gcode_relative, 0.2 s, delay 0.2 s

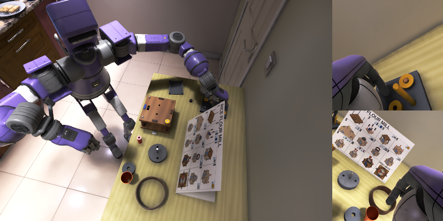R 458 -215 1163, 0 0 -100, 80 61 0, 28, tips 15 17 124, 15 76 125, 6 44 74, -10 40 66. L 589 482 909, 0 0 -100, -71 -70 0, 25, tips 15 -19 124, 15 -74 125, 6 -43 74, -10 -41 66. Base. Camera 831 -182 1786, -40 38 -83, 67 74 1

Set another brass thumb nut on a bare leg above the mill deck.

T2 G91 G1 X0.6 Y0.1 Z-2.8 A0.0 B0.0 C0.0 S25.0
